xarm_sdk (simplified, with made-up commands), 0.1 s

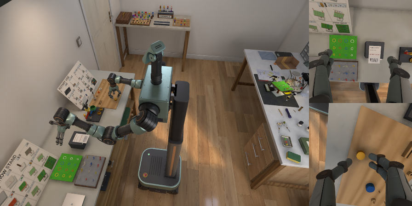R 505 -361 57, 4 1 -100, 94 35 4, 39, tips 0 -29 146, 12 27 147, -12 28 147. L 655 237 288, 29 0 -96, 0 -100 0, 126, tips 0 75 145, 12 -74 147, -12 -74 147. Base. Camera -50 827 1384, 9 -65 -75, -99 -14 0
right.set_servo_cartesian([505.4, -361.3, 56.6, 177.8, 0.3, 110.4])
right.set_gripper_position(264)
right.move_thumb(0.0, -28.7, 145.6)
right.move_index(11.5, 27.2, 146.9)
right.move_middle(-11.5, 27.8, 146.7)
left.set_servo_cartesian([654.8, 237.4, 287.8, 180.0, -17.1, 0.1])
left.set_gripper_position(850)
left.move_thumb(0.0, 75.1, 145.4)
left.move_index(11.5, -74.1, 146.5)
left.move_middle(-11.5, -74.1, 146.5)
base.move(0.0, 0.0, 0.0)

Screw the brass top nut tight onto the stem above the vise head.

right.set_servo_cartesian([504.4, -360.9, 48.4, 177.8, 0.4, 110.4])
right.set_gripper_position(242)
right.move_thumb(0.0, -25.7, 144.6)
right.move_index(11.5, 25.2, 145.9)
right.move_middle(-11.5, 25.8, 145.7)
left.set_servo_cartesian([654.6, 237.3, 287.9, 179.9, -17.1, 0.1])
